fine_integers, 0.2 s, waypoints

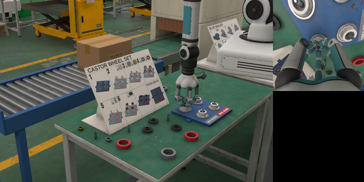R 366 -159 52, 0 0 -100, 0 100 0, 21, tips 0 -17 147, 17 -6 147, 11 15 147, -11 15 147, -18 -5 146. Base. Camera -46 1240 722, 40 -83 -39, -90 -44 1
36580,-15937,5208,11,-31385,-14,2076,0,-1707,14710,1664,-559,14688,1148,1508,14663,-1122,1548,14662,-1758,-548,14649,0,0,0

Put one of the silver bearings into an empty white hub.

36599,-15952,5203,1,-31408,-10,2253,0,-1802,14735,1767,-561,14692,1241,1618,14667,-1230,1665,14690,-1873,-584,14656,-5,50,-1
